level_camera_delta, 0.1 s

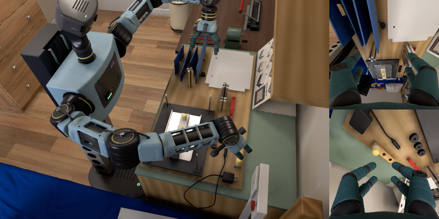R 200 869 471, 34 91 23, -52 -2 85, 32, tips 18 -24 131, 19 25 131, -19 24 131, -19 -24 131. L 116 787 945, -12 93 -34, 94 0 -35, 100, tips 19 58 131, 19 -58 131, -19 -58 131, -19 58 131. Base. Camera 1793, -7 79 61, 100 9 0

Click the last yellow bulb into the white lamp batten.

R524530485499504497499t500500500i500500500m500499500r500500500 L500500500500500500501t500500500i500500500m500500500r500500500 B500500500
